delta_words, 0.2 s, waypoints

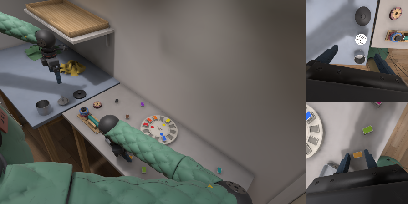R -23 813 522, 42 91 -4, -9 0 -100, 43. L -462 669 894, 0 100 0, 62 0 -79, 110. Camera 853, 7 67 74, 99 -10 0

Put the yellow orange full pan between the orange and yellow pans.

R right 1 down 9 near 1 L right 0
